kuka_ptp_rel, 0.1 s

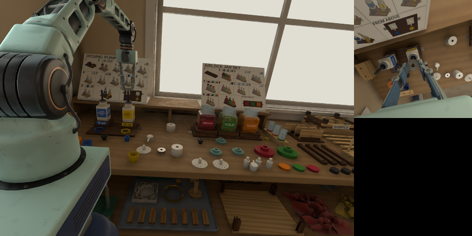R joints -6 50 -15 52 11 79 -6, 675 -7 1105, 0 -1 -100, 0 -100 1, 35. Torso joints 443. Base. Camera -259 -239 1289, 94 -5 -35, -2 -100 8

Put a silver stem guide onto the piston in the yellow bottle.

PTP_REL {A1 -0.01, A2 0.10, A3 0.03, A4 0.21, A5 0.01, A6 -0.30, A7 -0.01}
GRIP(0.2)
